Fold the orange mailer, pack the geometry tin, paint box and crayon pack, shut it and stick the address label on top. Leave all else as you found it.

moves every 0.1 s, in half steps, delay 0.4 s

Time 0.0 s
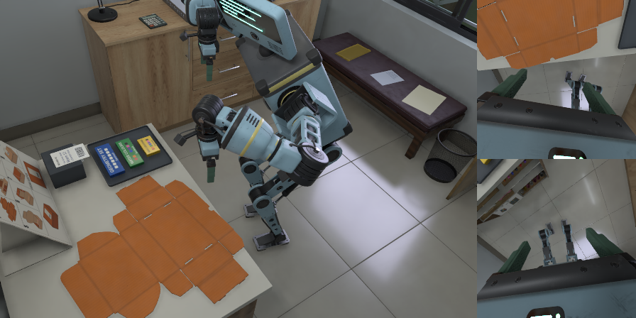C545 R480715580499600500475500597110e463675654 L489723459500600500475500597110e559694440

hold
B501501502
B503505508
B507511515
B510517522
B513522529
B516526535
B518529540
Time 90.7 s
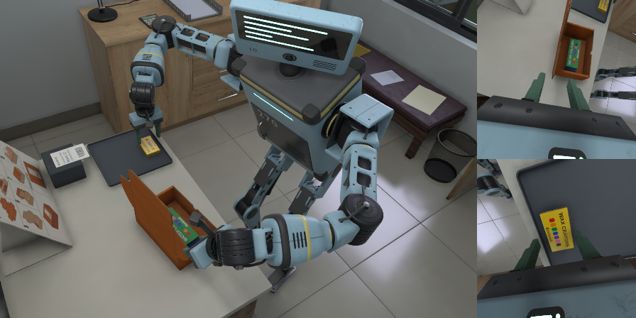C545 R429763526500600500417500445067e439689600 L486718385456577546572500570044e581685389

hold
R500504500500500500484
hold
hold
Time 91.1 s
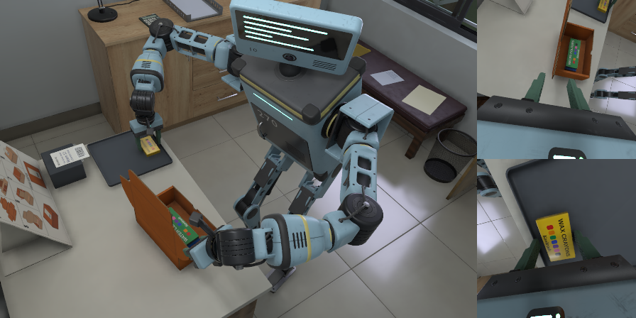C545 R429768525500600500417500445067e438690598 L486718385456577546572500570044e581685389

R498502500
R498500500
R498484500
R498464500
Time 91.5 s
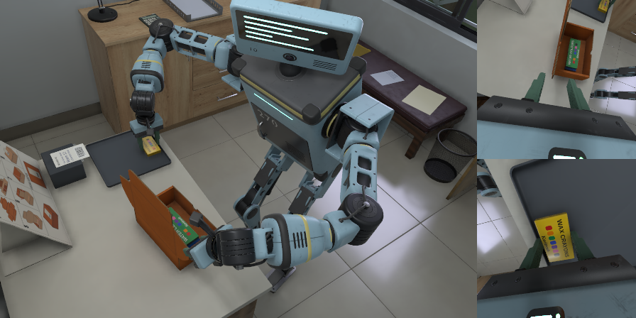C545 R429768525500600500417501445054e438690598 L486718385456577546572500570044e581685389

R500454500
R500458500
R500474500
R500492500
hold
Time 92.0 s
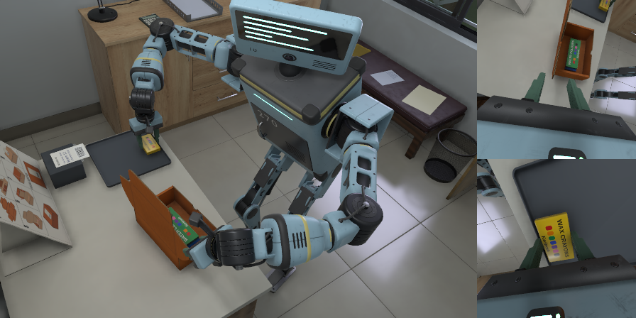C545 R429763525500600500417500445054e439689600 L486718385456577546572500570044e581685389

hold
R496492472500498500500e485486473
R490484441500496500500e473482439
R486476415500496500500e467482421
R485476401500496500500
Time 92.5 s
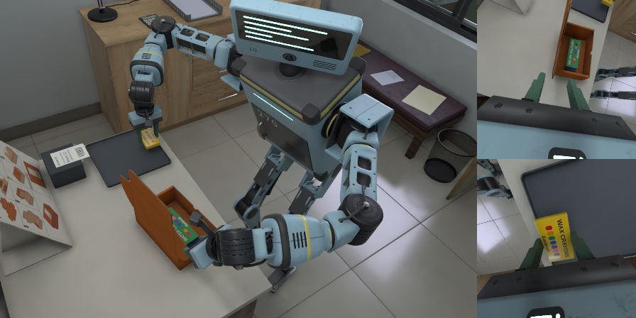C545 R429759525500600500417500445054e439688601 L486718385456577546572500570044e581685389

R484476399500496500500
R486468396500496500500
R496476396500496500500
R506478396499496502500
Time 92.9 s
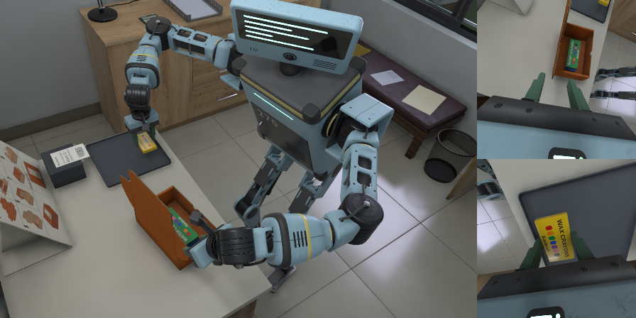C545 R426756511500600500418500443054e432684584 L486718385456577546572500570044e581686389

R522482400500494502500e502488405
R537486405500494500500e509486406
R553492411498496500500e512492413
R567498416500496500500e517498414
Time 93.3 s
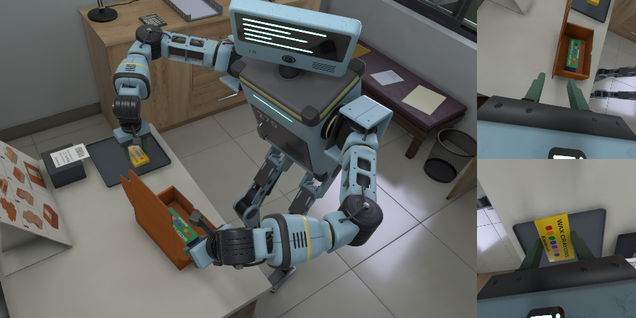C545 R425749488500600500420500440054e429681561 L486718385456577546572500570044e581685389

R571496419500496500500e521498417
R571496419498496500500e526496420
R572500423498494500500
R572500423500494500500
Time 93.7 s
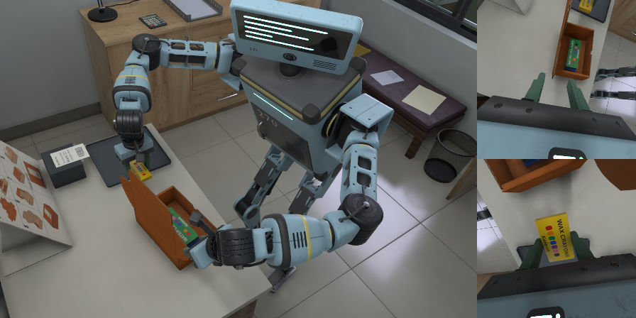C545 R435747467500600501422500437054e432680541 L486718385456577546572500570044e581685389

R572498421500496500500
R570500424500496500500e549502421
R564518431498496500500e548510427
R552538442498496500500e543524440
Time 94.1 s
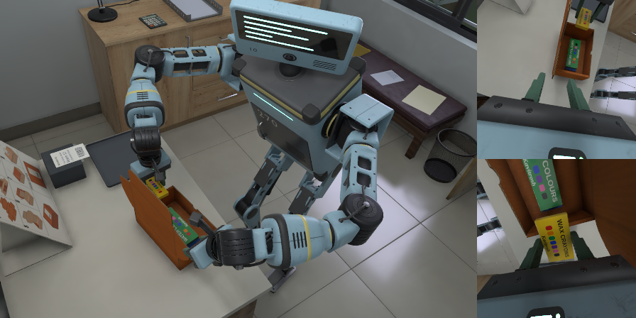C545 R451746450500600500425500434054e439680523 L486718385456577546572500570044e581685389

R530554468e527532465
R508554490
R499548502
R499536502
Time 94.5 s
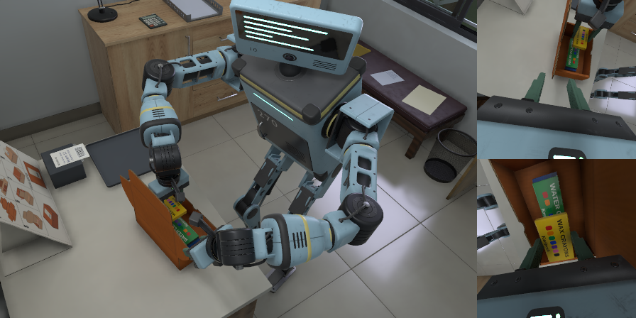C545 R466749434500600500427500432054e450683506 L486718385456577546572500570044e581685389

R500520500
R500510500500500500514
hold
hold
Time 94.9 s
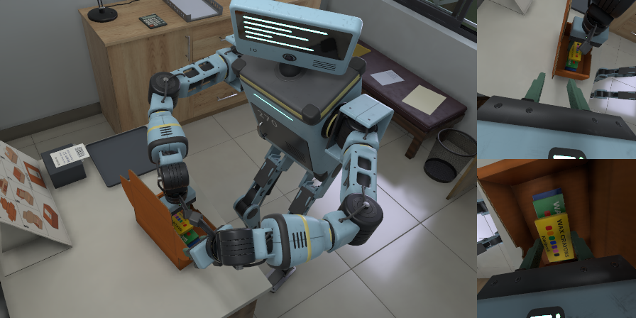C545 R468760431500600500427500431054e451689505 L486718385456577546572500570044e581685389

hold
hold
R500500500
hold
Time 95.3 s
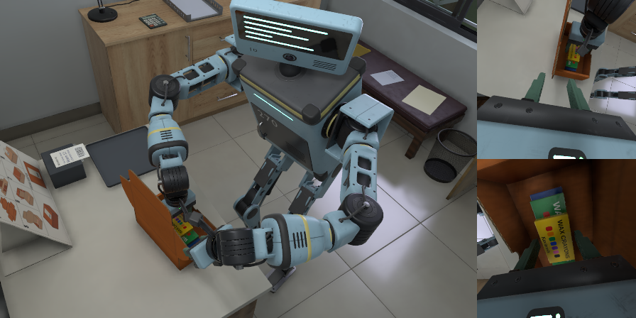C545 R468762431500600500427500431068e452690505 L486718385456577546572500570044e581685389

hold
R500472500
R499442502500500500476
R492420508e488452519
R482414521497500497500e478448530
R464428539489500488500e451466571
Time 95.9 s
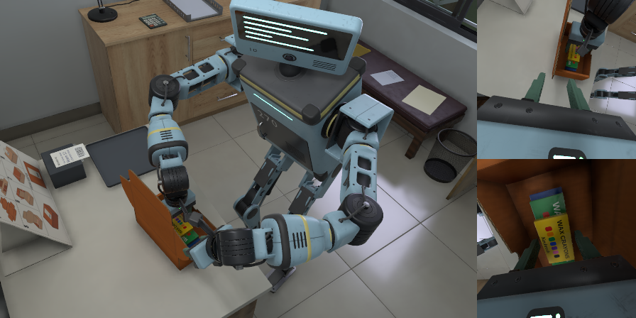C545 R468760431500600500427500431068e451689505 L486718385456577546572500570044e581685389

R448450558481500480500e434486602
R439460566478500478500
R439460566479500480500
R441464565479500480500
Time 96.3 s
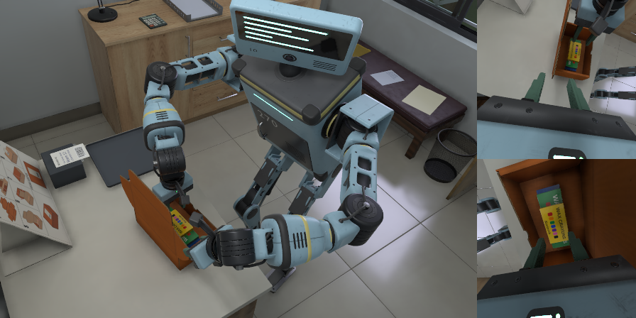C545 R464743436504600496427500431044e445679513 L486718385456577546572500570044e581685389

R438462560478500478500
R433458547476500477500
R425452530474500475500e489512566
R420450502476500477500
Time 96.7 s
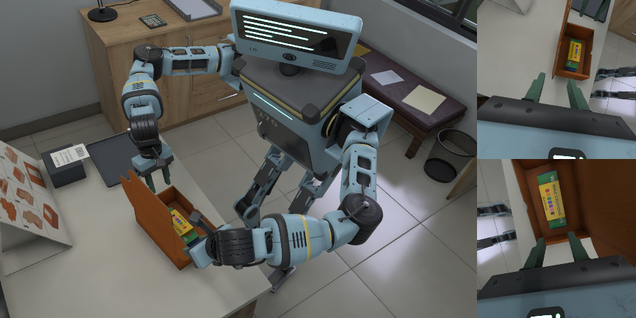C545 R450734450519596479427500431044e433681539 L486718385456577546572500570044e581685389

R421448478478500478500
R435460468483500481500
R449468469485502487500
R473482480
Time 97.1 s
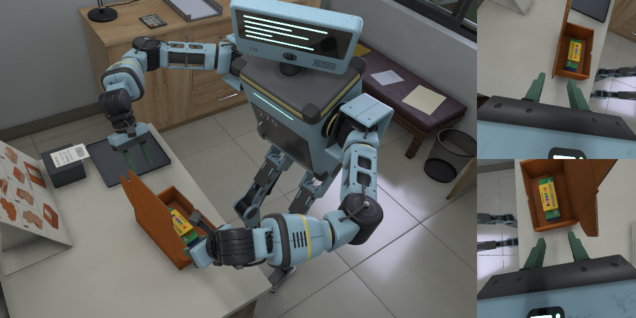C545 R434723457535585462427500431044e430684553 L486717385456577546572500570044e581684389

R492494494498500499500
hold
hold
R509520488499506496500 L490518511505494503500
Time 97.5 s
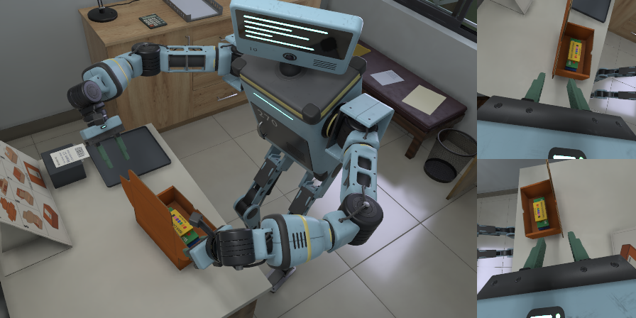C545 R423716451544577453427500432044e431686546 L486718385456577546572500570044e581685389

R519540475496512491496 L478538522508488506496
R526550469494516491500e498528509 L474550529510484506500
R526548469494520491500e497524513 L472548531510482506500
R527542473497524495500 L476542530505476503500
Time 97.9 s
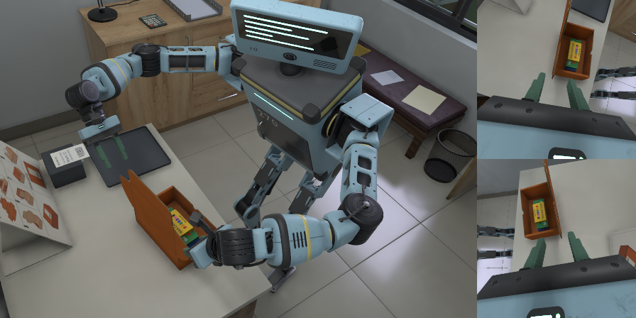C545 R424717450544576452426501433044e431687546 L485719386454576546571500571044e582686389

R524534478498524499480 L481534525500474500480
R516514488498516500500 L489516515500484502500
hold
hold
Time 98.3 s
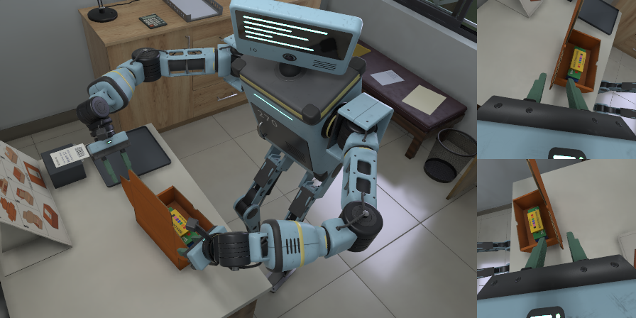C545 R429728443541571443417503444040e430693548 L480730393445572543559497580040e585692388

R500502500500504500480 L500500500500496498480
R504502501502522501500 L503500503500476498500e524480496
R509500504502544501500 L504500509498456499500
R512500505502550501500e497460540 L505500511498450499500
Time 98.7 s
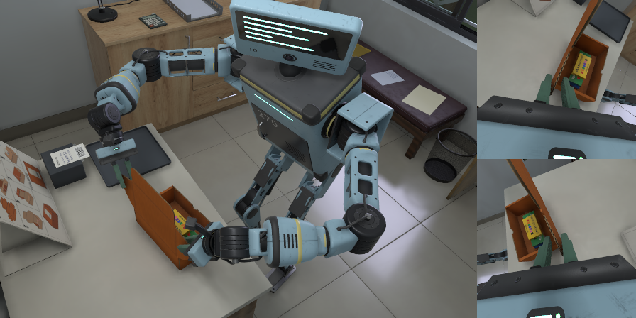C545 R431730442536571440413503451020e430693550 L478732395441571539553498584020e586693388

R512500505502548501500e499448523 L505500511498452499500e520450499
R511502502504548501500 L502500510498454499500e507448503
R511502502504546499500e502472500 L500500510500456498500e497472503
R511502502504544499500e500502490 L500500510500454498500e490496502
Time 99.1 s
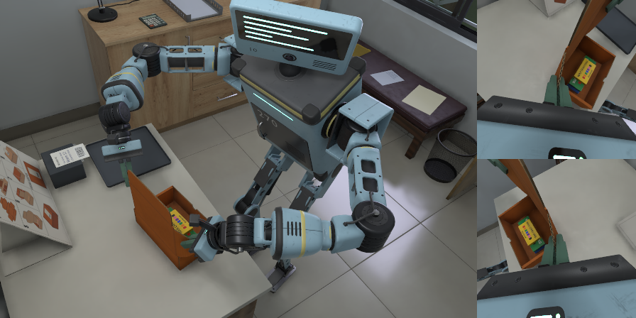C545 R433730442519571432403502475002e429688556 L479732397434572522529498596002e592688387

R512502499504550501500e501512477 L498500511500450498500e480510501
R512502497504554501500e503502460 L496500509500446498500
R509502494504554499500 L494500510498446499500
R508502492504554499500 L494500510498446499500
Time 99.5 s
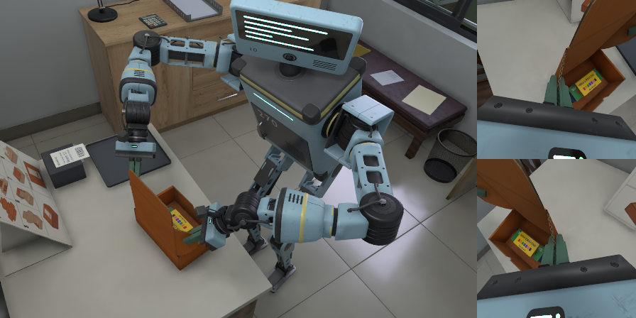C545 R436730443494571430400501510002e430682558 L479732399431572497495498600002e593681387

R508502492504554499500 L492500510500444500500
R511504493500552502500 L494502510497448503500
R515506501494548508500e516500437 L499504513492454508500e437502521
R518510508487538515500 L508508517484462518500e449508518
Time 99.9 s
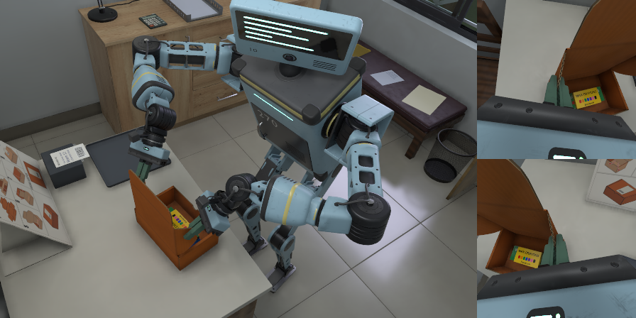C545 R438730442466572439413501549002e431683548 L478732402438573469455500589002e583682389

R520514516479520523500 L517512521477480526500
R522520522472506529500 L523518521470494532500
R520522524472502531500 L523520519469498532500
R520524522472502531500e505538486 L521522518469498532500e485540506
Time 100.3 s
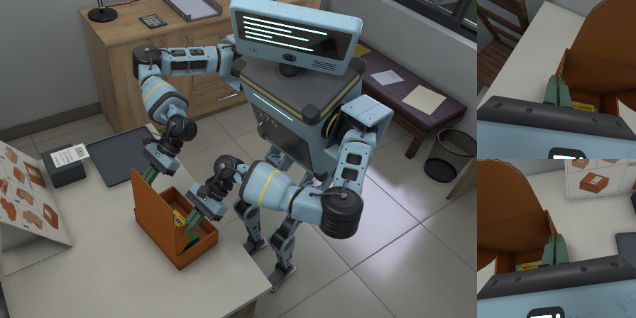C545 R442731441442565450435501576002e434684534 L478733405449566445427500568002e569684393

R517526519474502529500e508536484 L520522516472498529500e480538509
R512522516480500521500 L515520513477500524500
R506514509490502511500 L508510506487500513500
R501506504499502502500
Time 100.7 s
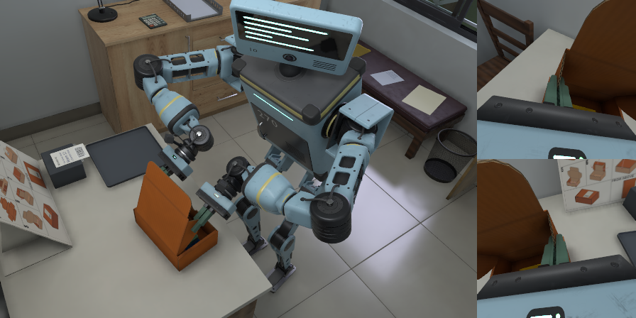C545 R447734446429536440437504577002e435692532 L483737410437537432426497567002e567692393

hold
hold
L502500500500498500520
hold
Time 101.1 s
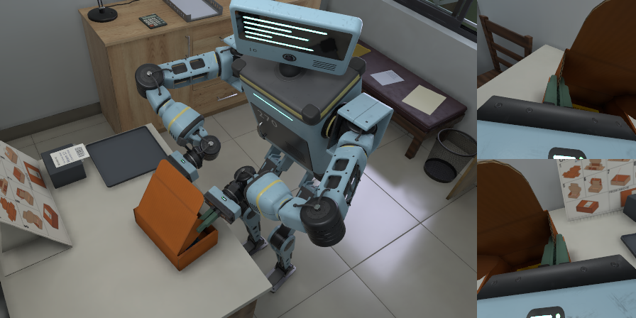C545 R449737448426522437436505577002e436697530 L485739412434523429426496567002e565697395

hold
hold
L505498505
L525492521
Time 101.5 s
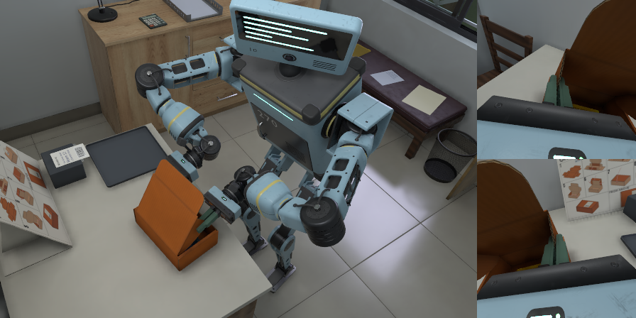C545 R449737448426522437436505577002e436697530 L485739411434523428426496567017e565697395

L544484531499504496500e511490493
L553476524500518482500e541460480
R498504500500502500500 L552468510500532465540e579428469
R500508502495502505500 L545464489499544451540e622412467
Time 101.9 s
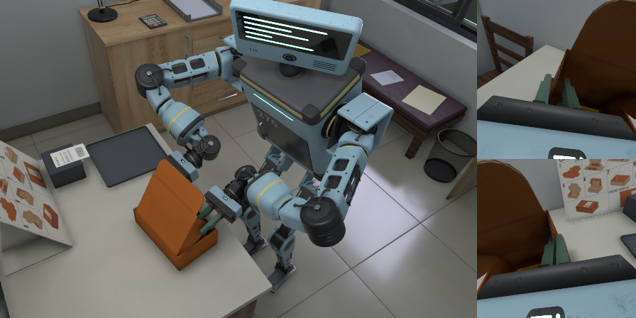C545 R449737448426522437436505577002e436697530 L488738414434523428426496567022e565697394

R503512505492500510500 L536464477497550443539e648418473
R505514505490500511500 L526468478500550447500e630426492
R505512503492500508500 L518468481501546451500
R505512503494500508500 L513474485499544453500
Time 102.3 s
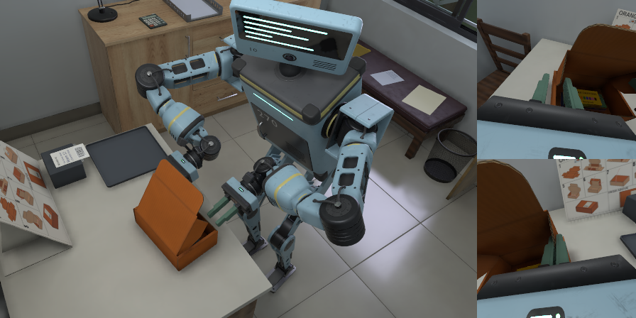C545 R449737448425520437437505577002e436697530 L499732416427540444444513582043e582684389

R503512503494500508500 L503476485500542455500
R503512503493500506500 L497478486500540455500
R503510503493500506500e504522501 L489480490500542455500
Re503518503 L479482491499542453500e449468512
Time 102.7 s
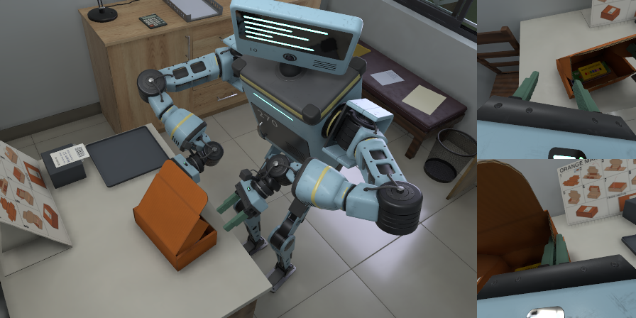C545 R450740449424508436436505577002e437701528 L504725412432567469484527595068e604668389

L470484493499544451500e424502501
L464488496500548447500e400510505
L456488498499550445500
L447488509500550447500
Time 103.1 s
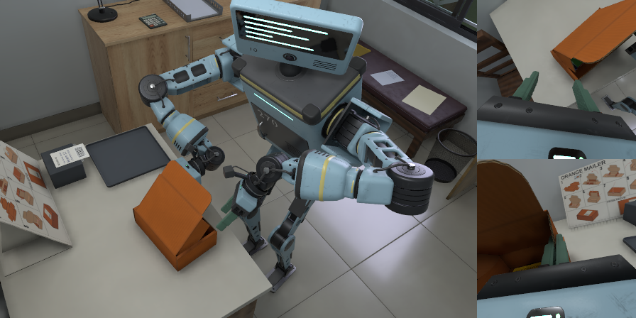C545 R450741450424501436436506576002e438705528 L501720408452587487523527594068e600657393

L439494529501540459500
L435500548500526473500
L438506566499512488500e413498551
L444512577
